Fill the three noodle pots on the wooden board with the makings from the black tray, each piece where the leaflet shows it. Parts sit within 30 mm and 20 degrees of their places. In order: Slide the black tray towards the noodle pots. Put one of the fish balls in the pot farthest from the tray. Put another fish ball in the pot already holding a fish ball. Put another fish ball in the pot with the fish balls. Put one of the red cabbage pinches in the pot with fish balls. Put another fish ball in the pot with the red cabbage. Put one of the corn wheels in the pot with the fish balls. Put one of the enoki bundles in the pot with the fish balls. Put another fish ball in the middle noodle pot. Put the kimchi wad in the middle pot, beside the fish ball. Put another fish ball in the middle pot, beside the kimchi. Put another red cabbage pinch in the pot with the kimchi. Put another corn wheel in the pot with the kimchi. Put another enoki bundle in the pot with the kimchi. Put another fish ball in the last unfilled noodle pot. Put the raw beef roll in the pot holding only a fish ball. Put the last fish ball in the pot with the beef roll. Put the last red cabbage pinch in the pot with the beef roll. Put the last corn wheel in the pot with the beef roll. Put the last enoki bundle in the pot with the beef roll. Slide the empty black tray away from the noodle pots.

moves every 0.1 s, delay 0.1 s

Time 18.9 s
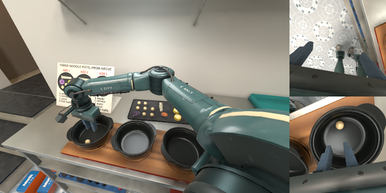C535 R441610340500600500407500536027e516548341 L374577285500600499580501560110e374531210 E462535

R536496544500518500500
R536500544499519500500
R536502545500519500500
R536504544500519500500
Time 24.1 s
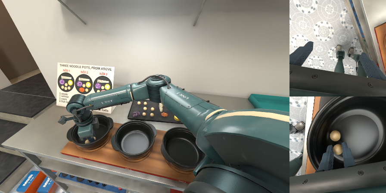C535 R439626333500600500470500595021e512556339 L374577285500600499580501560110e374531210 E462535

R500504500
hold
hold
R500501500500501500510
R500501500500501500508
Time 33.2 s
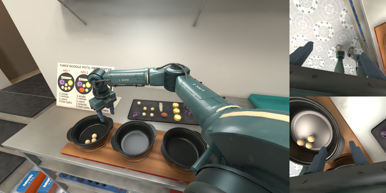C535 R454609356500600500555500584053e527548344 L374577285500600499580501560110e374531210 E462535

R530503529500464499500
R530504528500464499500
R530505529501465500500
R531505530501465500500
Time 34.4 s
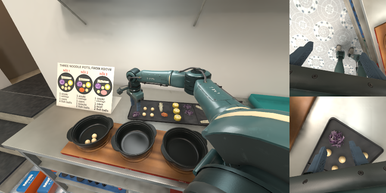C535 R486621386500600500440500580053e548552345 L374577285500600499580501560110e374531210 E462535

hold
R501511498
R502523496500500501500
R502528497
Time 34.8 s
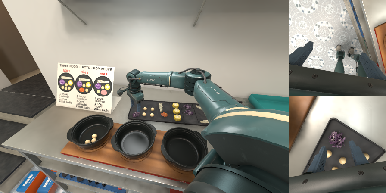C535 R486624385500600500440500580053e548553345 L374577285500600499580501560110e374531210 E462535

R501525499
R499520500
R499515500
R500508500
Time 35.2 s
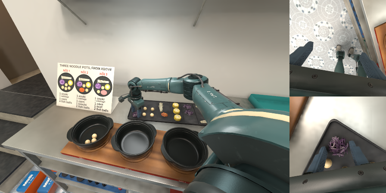C535 R487633385500600500440500580053e547558344 L374577285500600499580501560110e374531210 E462535

hold
hold
hold
R500501500501501500478
hold
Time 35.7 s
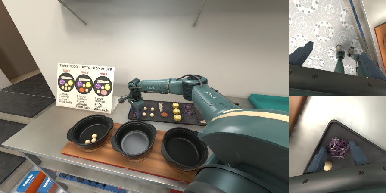C535 R487635385500600500440500580053e547558344 L374577285500600499580501560110e374531210 E462535

hold
hold
hold
hold
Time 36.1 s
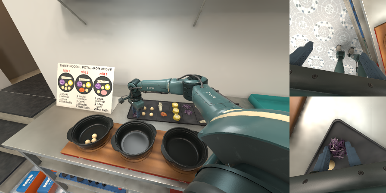C535 R487635384500600500441500581035e547558344 L374577285500600499580501560110e374531210 E462535

R499492500
R498475499
R492461495500503500500e501482503
R482458488499509500500e494480503
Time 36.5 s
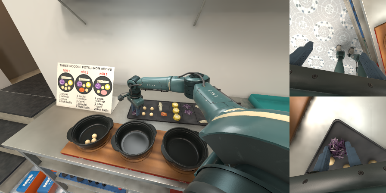C535 R486628384500600501441499581035e548556344 L374577285500600499580501560110e374531210 E462535

R471463481499513500500
R464471475500516500500
R459480472500518500500
R457486472499518500500
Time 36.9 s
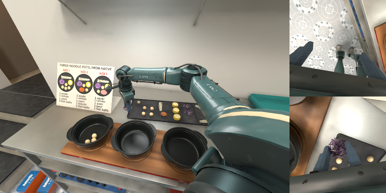C535 R473613376500600501459499591035e543549345 L374577285500600499580501560110e374531210 E462535

R456491472499518501500
R456494471500519501500
R456496471500519501500
R456497471500519500500
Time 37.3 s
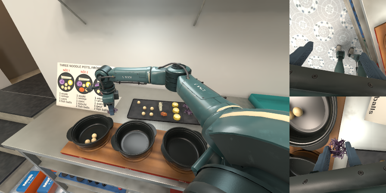C535 R454609364500600500485499599035e529548345 L374577285500600499580501560110e374531210 E462535

R455497471500518500500
R455497471500517501500
R457497472500516501500
R462497475500513501500
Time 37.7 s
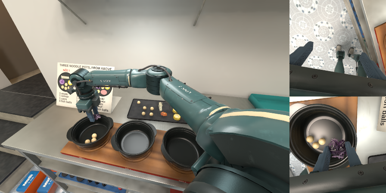C535 R435608352500600500512500599035e511548340 L374577285500600499580501560110e374531210 E462535

R474498482500509500500
R488499492
hold
hold
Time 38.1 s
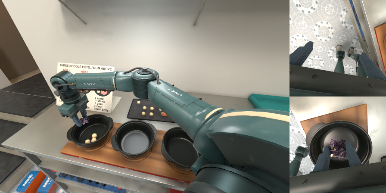C535 R426607345500600500523500597035e500548334 L374577285500600499580501560110e374531210 E462535

hold
hold
R498517501
R496534503
R496541502
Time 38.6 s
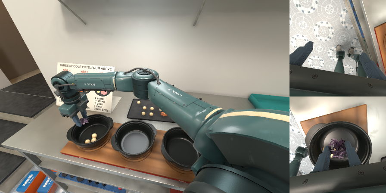C535 R426610346500600500522500597035e500549334 L374577285500600499580501560110e374531210 E462535

R498537501
R500530500
R500522500500500501500
R500512500
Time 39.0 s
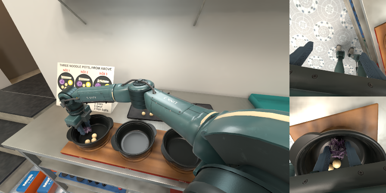C535 R425625346500600500522500597035e497557331 L374577285500600499580501560110e374531210 E462535

hold
hold
hold
hold
R500500501500500500510
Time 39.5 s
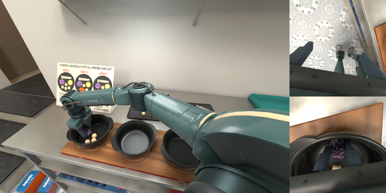C535 R425628346500600500522500597035e497558331 L374577285500600499580501560110e374531210 E462535

R500500501500500500506
hold
hold
R500491499
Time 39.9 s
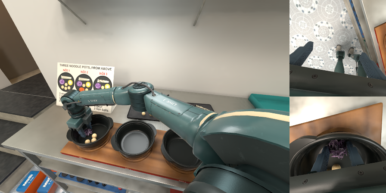C535 R425628346500600500522500597041e497558331 L374577285500600499580501560110e374531210 E462535

R500475499
R504463504500501500500
R511460510500504500500
R520466519500508500500
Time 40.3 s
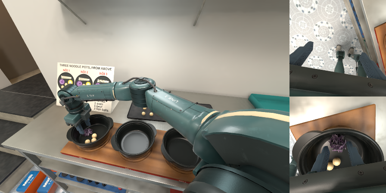C535 R425620347500600500523500597041e499554333 L374577285500600499580501560110e374531210 E462535

R529476528501511500500
R535487534501514501500
R538495537501515501500
R538500538501516501500
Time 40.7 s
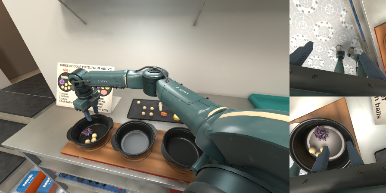C535 R437609358499600502537499593041e510548339 L374577285500600499580501560110e374531210 E462535

R538504538501517501500
R537507537501517501500
R538509537501517501500
R538510537501517501500e525500504
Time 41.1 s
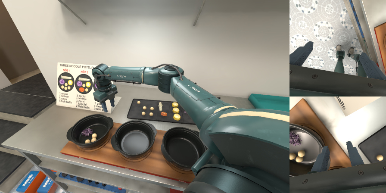C535 R453610374498600504559498581041e524549344 L374577285500600499580501560110e374531210 E462535

R538510537501517501500
R537510537501517501500
R538511537501517502500
R538510537501516502500
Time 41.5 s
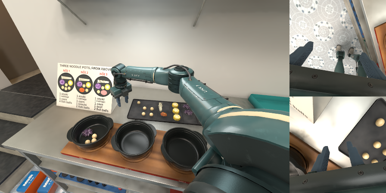C535 R469615389498600506577498563041e533550345 L374577285500600499580501560110e374531210 E462535

R538509537501515502500
R534509535501514501500
R530508531501511501500
R521506521501507501500
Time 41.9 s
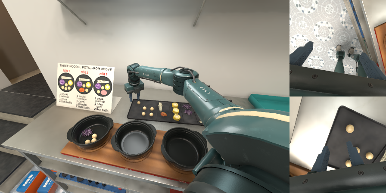C535 R485619405497600507590499544041e536553345 L374577285500600499580501560110e374531210 E462535

R510503510501503500500
R502500502
hold
hold
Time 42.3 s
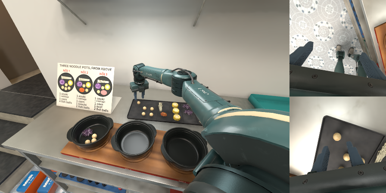C535 R491621410497600508592500538041e535554345 L374577285500600499580501560110e374531210 E462535

R498510505503500501496
R495520509505500502500
R496525508504500501500
R498524505
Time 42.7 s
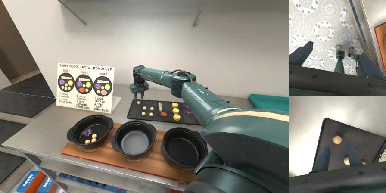C535 R490625412496599512592499538037e535556345 L374577285500600499580501560110e374531210 E462535

R499520503
R499515502
R499508502
hold
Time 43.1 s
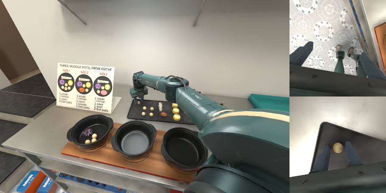C535 R490633413496599513592499538037e529560343 L374577285500600499580501560110e374531210 E462535

R500500500
hold
hold
R500500500500501500480
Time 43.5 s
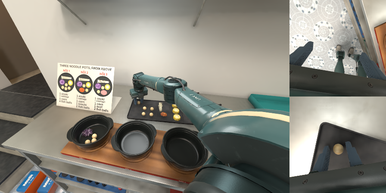C535 R489634413496599513592499538037e528561343 L374577285500600499580501560110e374531210 E462535

hold
R500500500500500500500
hold
hold
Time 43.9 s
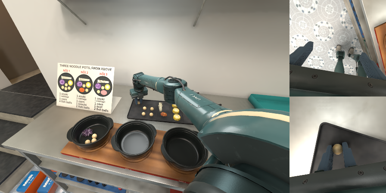C535 R489634413496599514593499538021e528561343 L374577285500600499580501560110e374531210 E462535

hold
R500497500
R499484497
R498469491
R492462481499499500500
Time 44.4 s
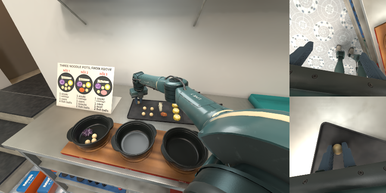C535 R489631413496599514593499538020e531559343 L374577285500600499580501560110e374531210 E462535

R484464472
R476470465498499499500
R471477462497499499500
R468483460497498499500
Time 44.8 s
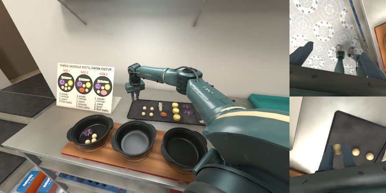C535 R483616403496599513592499539020e540551345 L374577285500600499580501560110e374531210 E462535

R466488459497498499500
R466491459497498499500
R465493458497498499500
R466495459498498499500
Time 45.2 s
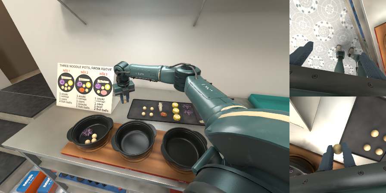C535 R469610386497600509591499541020e536549345 L374577285500600499580501560110e374531210 E462535

R465496459498498499500e478496497
R465497459497498499500e474495496
R465499459497498499500
R465501459
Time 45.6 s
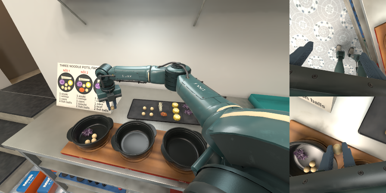C535 R454608368498600506590499544020e527547344 L374577285500600499580501560110e374531210 E462535

R465502459498499500500
R466506459497498500500
R467511461497498499500
R469519465
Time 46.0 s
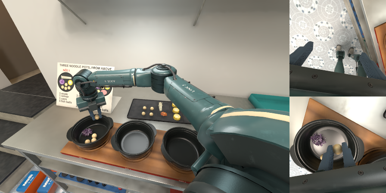C535 R439609351499600503589499546020e514547341 L374577285500600499580501560110e374531210 E462535

R473525469499499500500
R481529478
R489530488
R495527495500499500500
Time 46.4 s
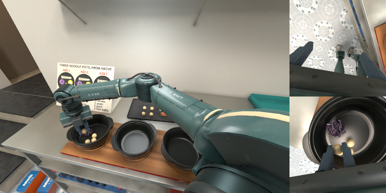C535 R428618338500600501588500547020e502553335 L374577285500600499580501560110e374531210 E462535

R498521499
R500511500
hold
hold
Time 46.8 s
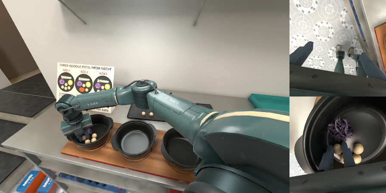C535 R426627336500600500588499548020e500557333 L374577285500600499580501560110e374531210 E462535

hold
R500500501500500500510
R500500501500500500506
R500500500
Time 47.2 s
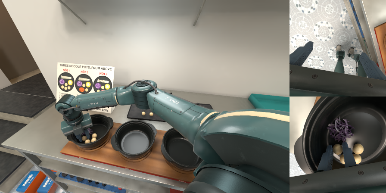C535 R426627337500600501588500548027e500557333 L374577285500600499580501560110e374531210 E462535

hold
R500497500
R502483501
R506469503
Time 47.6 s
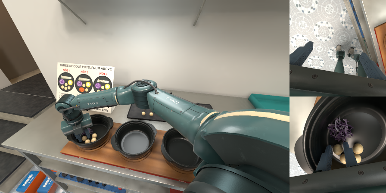C535 R426626336500600501588499548026e500557333 L374577285500600499580501560110e374531210 E462535

R517463509
R529466515
R539475521499499500500
R544485524499498500500
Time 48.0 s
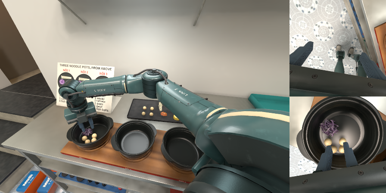C535 R435612341500600501588500548026e508550338 L374577285500600499580501560110e374531210 E462535

R546493526
R546497526500498499500
R547500527
R547502527500498499500
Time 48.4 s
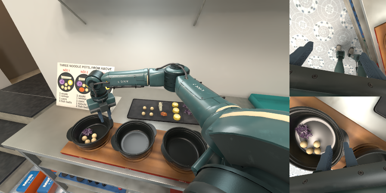C535 R455609352500600501586500551026e527548344 L374577285500600499580501560110e374531210 E462535

R547504526
R547505526500498500500
R547506526
R547506527500498500500e536499496
